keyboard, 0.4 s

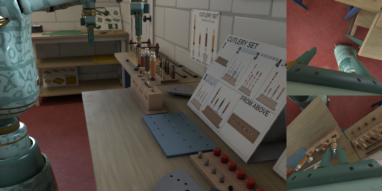R -20 145 1211, 0 100 0, 14 0 99, 22. L -260 212 1431, 0 100 0, 24 0 -97, 110. Base. Camera 402, 0 33 94, 100 1 0

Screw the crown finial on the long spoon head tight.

R> r1 q47
